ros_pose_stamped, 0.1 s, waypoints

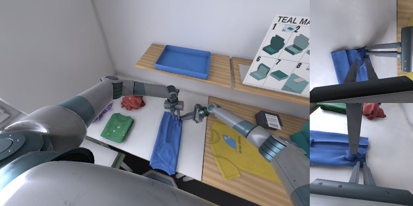R 636 -48 799, 1 62 -78, 100 -1 0, 13. L 603 5 840, -1 -27 -96, -1 -96 27, 28. Base. Head 18 52. Camera 128 23 1593, 58 19 -79, 31 -95 0
right_pose: {position: {x: 0.6360, y: -0.0484, z: 0.7987}, orientation: {x: -0.672, y: -0.663, z: -0.235, w: 0.232}}
right_gripper: {position: 0.0132}
left_pose: {position: {x: 0.6034, y: 0.0050, z: 0.8398}, orientation: {x: 0.991, y: -0.004, z: -0.003, w: 0.137}}
left_gripper: {position: 0.0276}
base: {forward: 0.0000, left: 0.0000, turn_left: 0.000}
head: {pan: 0.315, tilt: 0.909}

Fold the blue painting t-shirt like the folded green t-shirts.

right_pose: {position: {x: 0.6349, y: -0.0477, z: 0.7970}, orientation: {x: -0.675, y: -0.664, z: -0.230, w: 0.225}}
right_gripper: {position: 0.0139}
left_pose: {position: {x: 0.6061, y: -0.0002, z: 0.8263}, orientation: {x: 0.991, y: -0.010, z: -0.001, w: 0.137}}
base: {forward: 0.0006, left: 0.0005, turn_left: 0.000}
head: {pan: 0.317, tilt: 0.906}
